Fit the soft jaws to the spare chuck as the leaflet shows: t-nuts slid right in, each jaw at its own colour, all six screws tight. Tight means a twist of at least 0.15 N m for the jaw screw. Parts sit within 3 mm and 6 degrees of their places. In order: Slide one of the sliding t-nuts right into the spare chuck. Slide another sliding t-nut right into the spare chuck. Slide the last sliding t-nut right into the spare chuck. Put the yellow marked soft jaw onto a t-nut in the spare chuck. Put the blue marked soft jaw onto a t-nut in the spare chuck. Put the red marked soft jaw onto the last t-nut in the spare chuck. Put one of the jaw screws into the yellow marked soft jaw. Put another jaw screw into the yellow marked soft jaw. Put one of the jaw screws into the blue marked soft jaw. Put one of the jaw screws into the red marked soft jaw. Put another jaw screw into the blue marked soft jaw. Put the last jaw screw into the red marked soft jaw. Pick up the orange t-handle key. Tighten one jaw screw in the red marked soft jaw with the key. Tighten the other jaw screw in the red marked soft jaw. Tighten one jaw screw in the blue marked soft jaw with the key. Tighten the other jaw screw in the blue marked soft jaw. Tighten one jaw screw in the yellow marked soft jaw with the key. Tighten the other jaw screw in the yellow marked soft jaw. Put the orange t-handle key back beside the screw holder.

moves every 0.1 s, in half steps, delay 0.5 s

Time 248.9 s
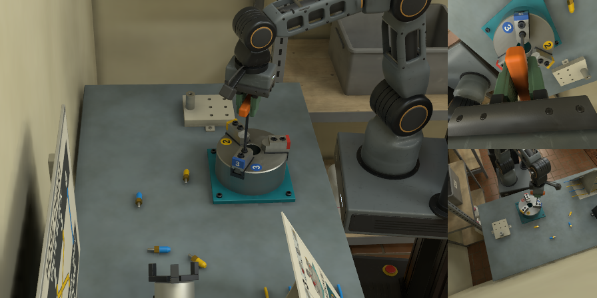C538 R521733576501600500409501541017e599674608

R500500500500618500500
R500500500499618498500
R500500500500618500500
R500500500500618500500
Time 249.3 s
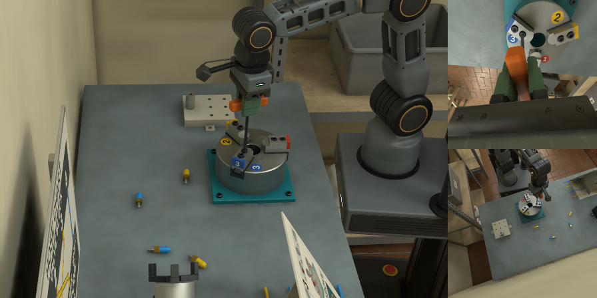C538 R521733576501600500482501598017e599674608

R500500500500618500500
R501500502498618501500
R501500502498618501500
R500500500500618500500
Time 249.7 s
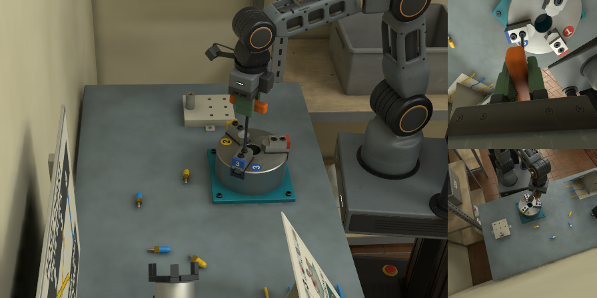C538 R521733576501600500563500577017e599674608

R500498500500618500500
R500498500500608500500
R500494500500556500500
R500492500500494500500
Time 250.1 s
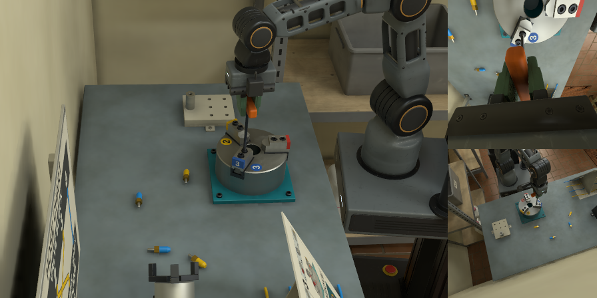C538 R521733576501600499599499513017e599674608

R500492500500438500500
R500494500500400500500
R500500500500384500500
R500500500500382500500
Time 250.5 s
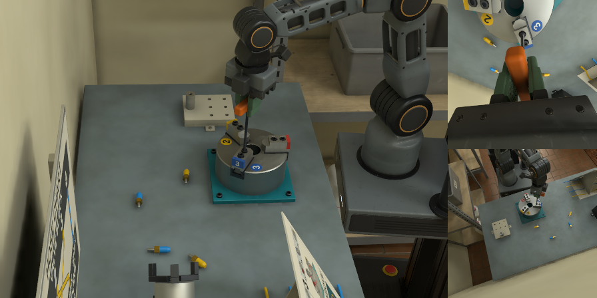C538 R521733576501600499579499439017e600674608

R500500500500382500500
R498500501500380500500
R498500501500380500500
R500498500500380500500
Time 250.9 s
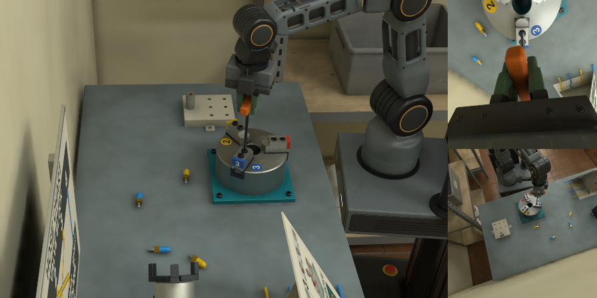C538 R521732576501600499599499485017e599674608

R499500498500380500500
R499500498500380500500
R500500500500382500500
R500500500500380500500
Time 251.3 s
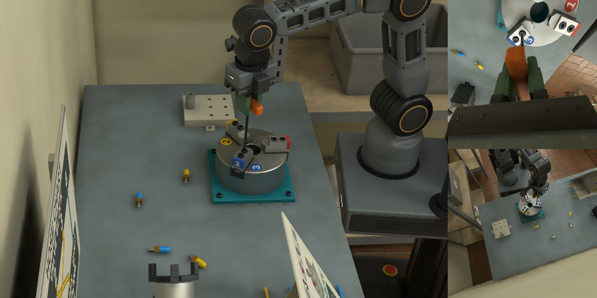C538 R521732576501600500575500566017e599674608

R500500500500380500500
R500500500500380500500
R502500499500380500500
R502498499500380500500
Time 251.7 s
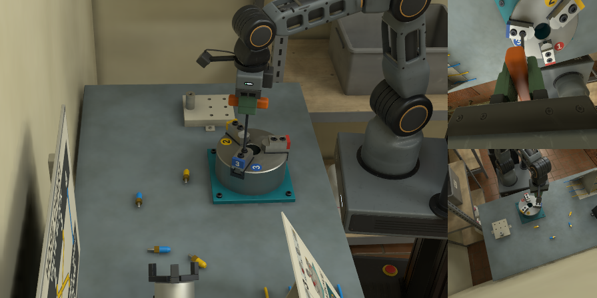C538 R521732576501600500498500600017e599674608

R500498500500380500500
R500500500500380500500
R501500502500382500500
R501500502498380501500
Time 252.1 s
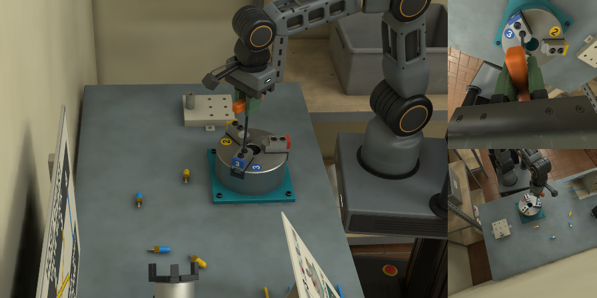C538 R521732576501600500421501562017e599674608

R500500500498380501500
R500500500500380500500
R500500500501380502500
R501502502501388502500
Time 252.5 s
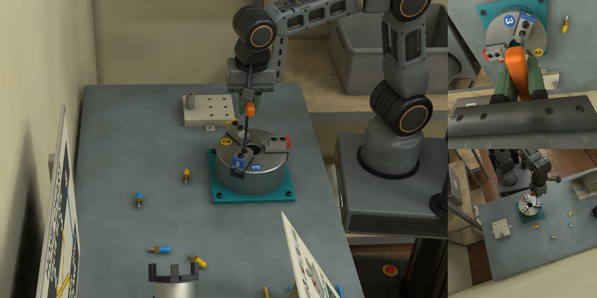C538 R521732576501600500402501479017e599674608

R501504502500428500500
R500506500500480500500
R500504500500546500500
R502502499500594500500
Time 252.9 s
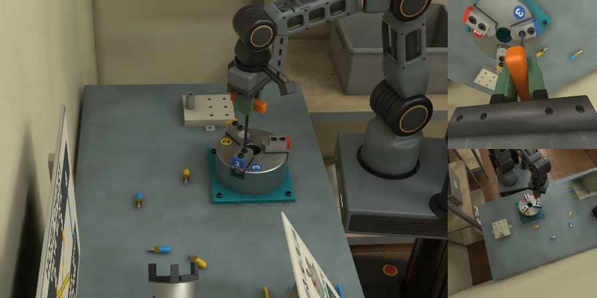C538 R521732576501600500463500407017e599674608

R500500500500618500500
R500500500499622498500
R500500500499622498500
R500500500500622500500
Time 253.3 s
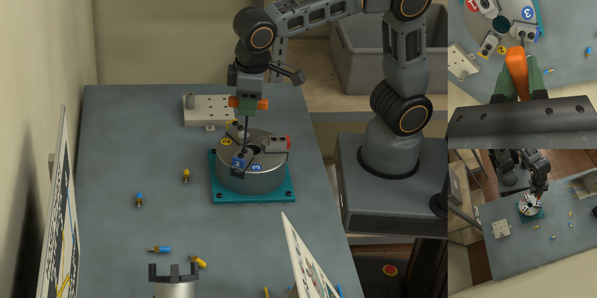C538 R521733576500600500481500402017e600674608

R499500498500622500500
R500500500499622498500
R500500500499622498500
R500500500499622498500
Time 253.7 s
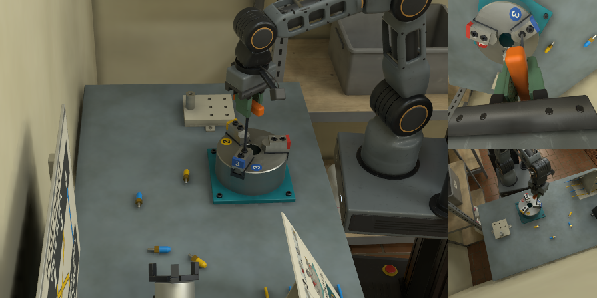C538 R521733576501600499418500442017e599674608

R500500500499622498500
R500500500499624498500
R500500500500624500500
R500500500500622500500
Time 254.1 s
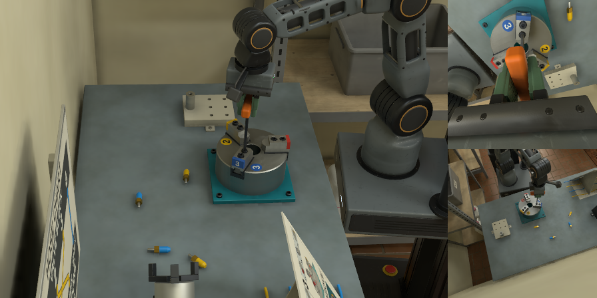C538 R521733576501600500404501528017e599674608

R500500500499622498500
R501500502499622498500
R501500502500624500500
R500500500500624500500
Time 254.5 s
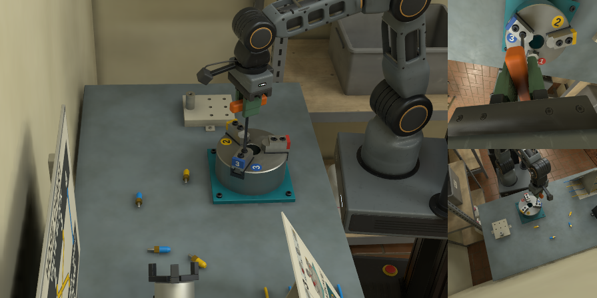C538 R521733576501600499462501593017e599674608

R500500500500622500500
R500500500500622500500
R500500500500622500500
R500500500500622500500
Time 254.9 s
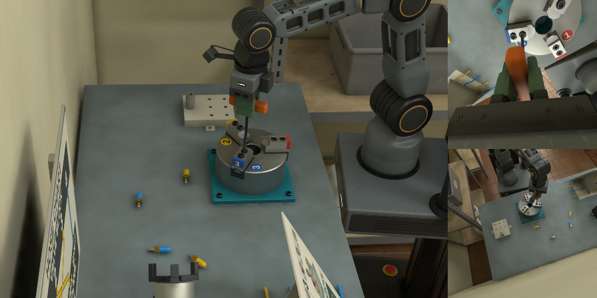C538 R521733576501600499558500581017e599674608

R500500500500624500500
R502500499500614500500
R500500500500572500500
R500500500500528500500
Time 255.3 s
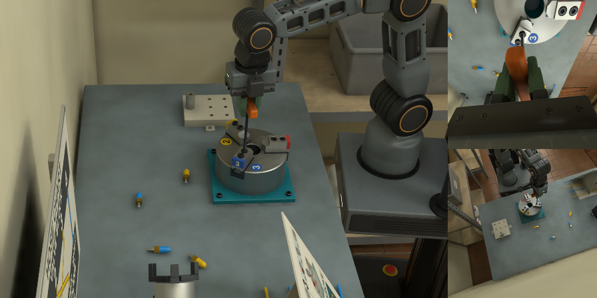C538 R521733576501600499599499517017e599674608

hold
hold
R500494500500488500500
R500490500500468500500
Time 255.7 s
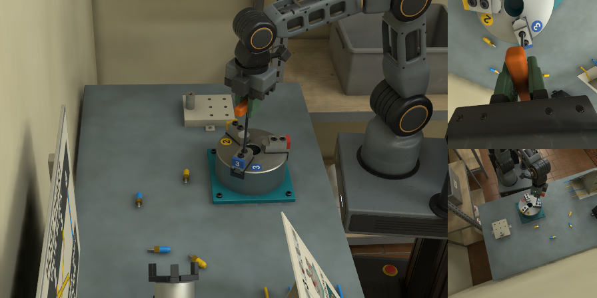C538 R521733576501600499577499436017e599674608

R500492500500432500500
R500496500500400500500
R500500500500384500500
R500500500500380500500
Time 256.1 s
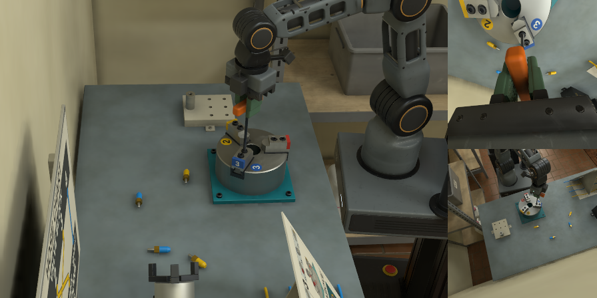C538 R521733576501600500577499436017e599674608

R500500500500380500500
R498498501500382500500
R500500500500382500500
R500500500500380500500
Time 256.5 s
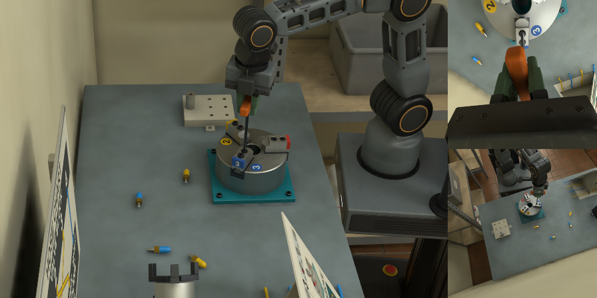C538 R521732576501600500600499496017e599674608

R500500500500380500500
R500498500500380500500
R500500500500380500500
R500500500500380500500
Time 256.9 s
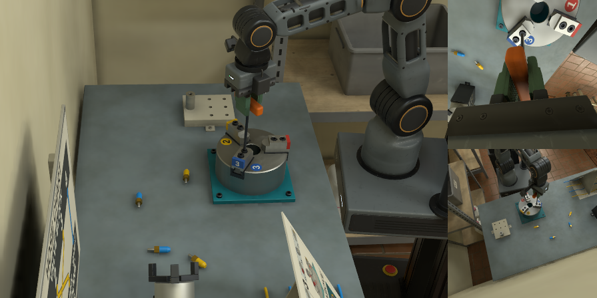C538 R521732576501600500568500574017e599674608

R500500500500380500500
R500500500500380500500
R500500500500380500500
R500500500500380500500
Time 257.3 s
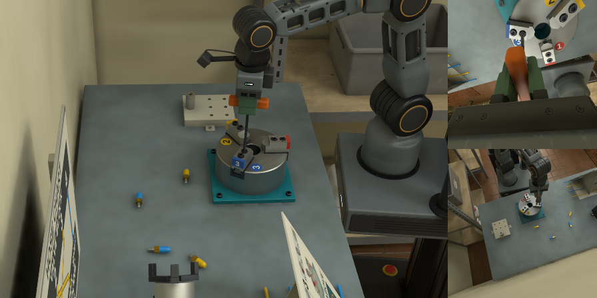C538 R521732576501600500486501599017e599674608

R500498500500380500500
R500498500500380500500
R500500500500380500500
R500500500500380500500
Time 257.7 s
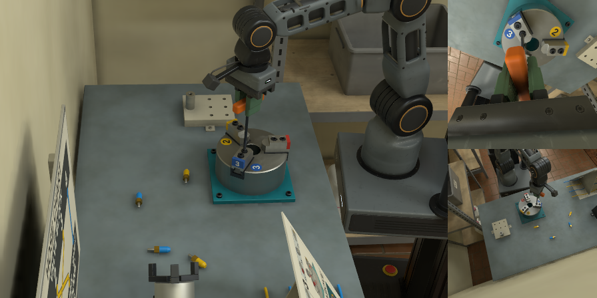C538 R521732576501600500415501553017e599674608

R501500502499380503500
R501500502499380503500
R501500502500380500500
R500502500500388500500
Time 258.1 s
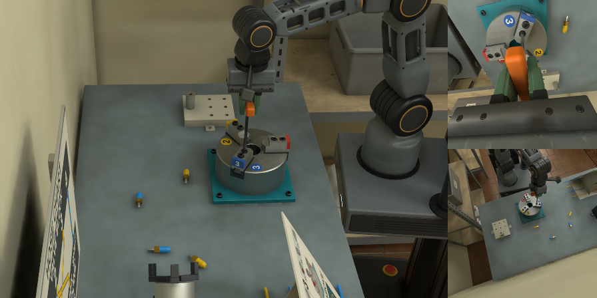C538 R521732576501600500405501468017e599674608

R500504500500428500500
R502506499500480500500
R500504500500546500500
R500502500500596500500
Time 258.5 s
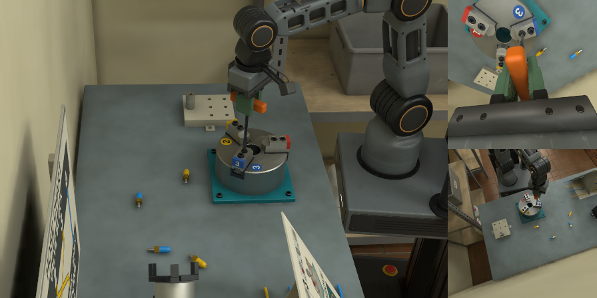C538 R521732576500600499464500407017e600674608

R500500500500618500500
R500500500500620500500
R500500500499622498500
R500500500499622498500
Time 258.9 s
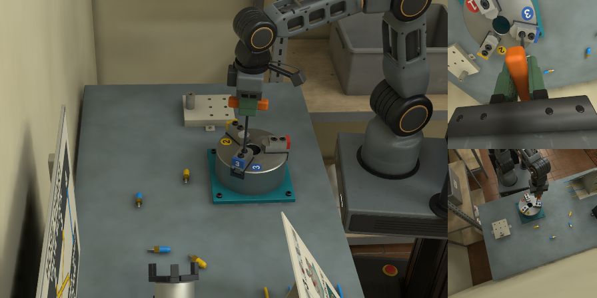C538 R521733576501600500481500402017e599674608

R500500500500622500500
R500500500500622500500
R500500500499622498500
R500500500499622498500
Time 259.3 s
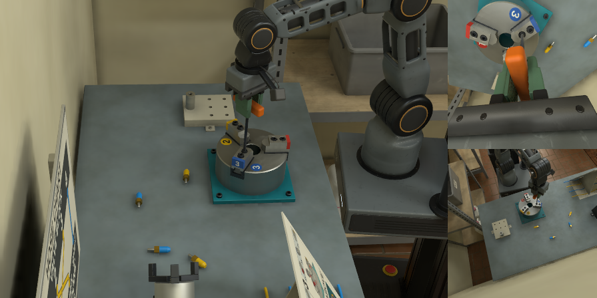C538 R521733576500600499412500452017e599674608

R500500500499624498500
R500500500499622498500
R500500500499622498500
R500500500499624498500
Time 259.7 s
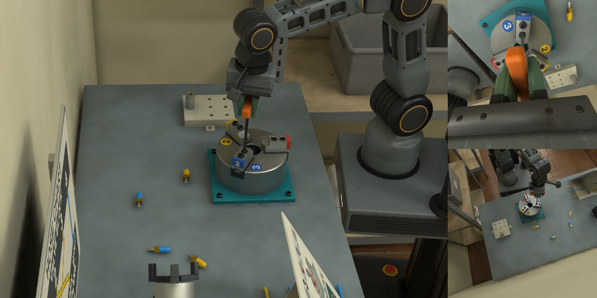C538 R521733576501600499407501538017e599674608

R500500500500624500500
R500500500500622500500
R500500500500622500500
R500500500499624498500
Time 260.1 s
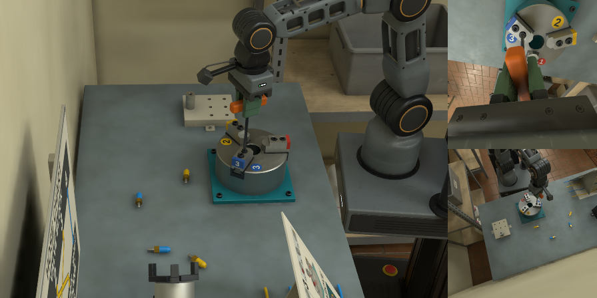C538 R521733576501600499472501596017e599674608

R500500500500624500500
R500500500500622500500
R503500501500622500500
R501500502498622501500
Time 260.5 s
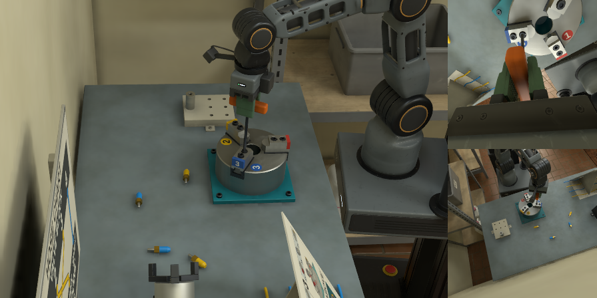C538 R521733576501600500548500588017e599674608

R500498500500622500500
R500498500499612498500
R500494500
R500492500500496500500
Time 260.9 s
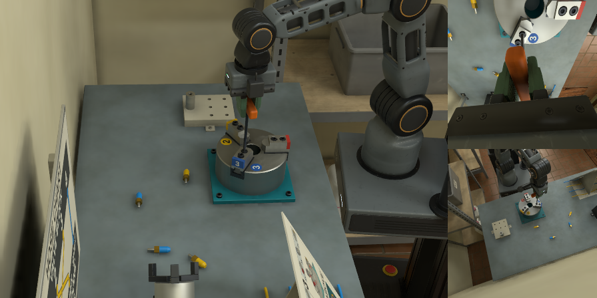C538 R521733576501600500599499516017e599674608

R500492500500438500500
R500496500500400500500
R500498500500384500500
R500500500501380502500
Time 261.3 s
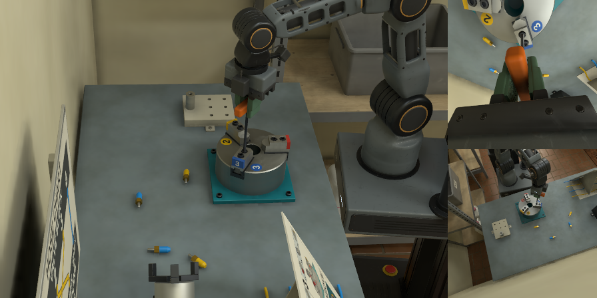C538 R521733576501600499580499439017e599674608

R500500500500382500500
R500500500500382500500
R500500500500382500500
R500500500500380500500
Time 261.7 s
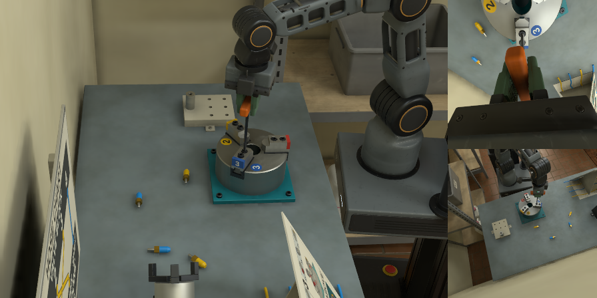C538 R521732576501600499600499496017e599674608

R500500500500380500500
R500500500500380500500
R500498500500380500500
R500498500500380500500
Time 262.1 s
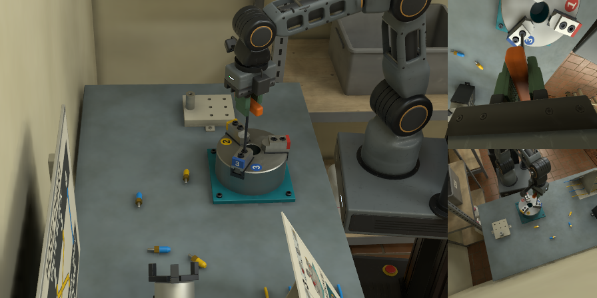C538 R521732576501600499568500574017e599674608

R500500500500380500500
R500500500500380500500
R500500500500378500500
R500500500500380500500
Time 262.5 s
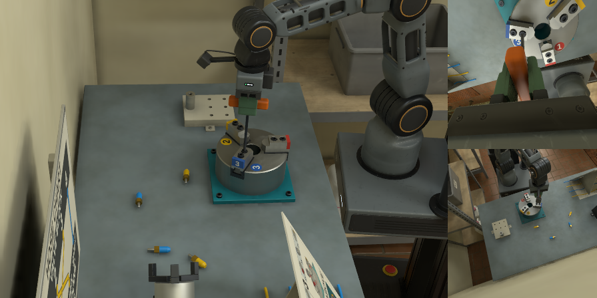C538 R521732576501600500498500600017e599674608

R500500500500382500500
R500500500500380500500
R500500500498378501500
R500500500498380501500
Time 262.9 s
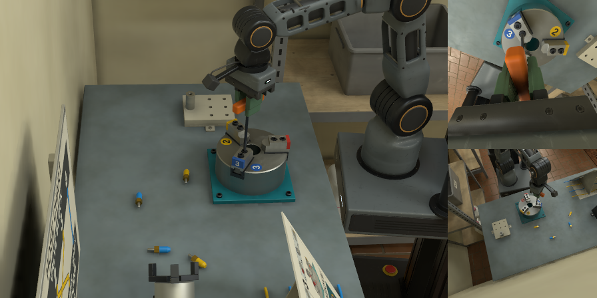C538 R521732576501600500415501552017e599674608

R500498500501380502500
R500498500501380502500
R503500501500380500500
R501500502500388500500
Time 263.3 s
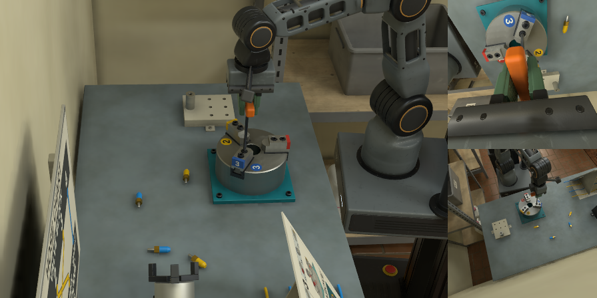C538 R521732576501600500405501468017e599674608

R500500500500428500500
hold
R500500500500496500500
hold
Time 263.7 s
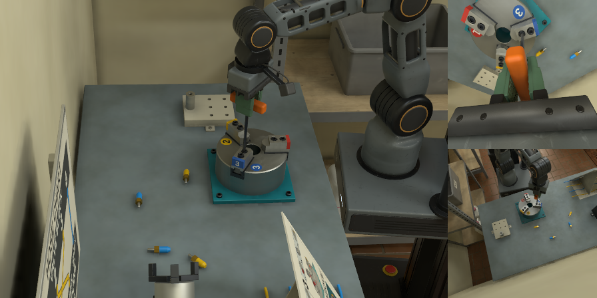C538 R521732576501600500464500407017e599674608

hold
R500504500
R500506500500510500500
R500506500500552500500
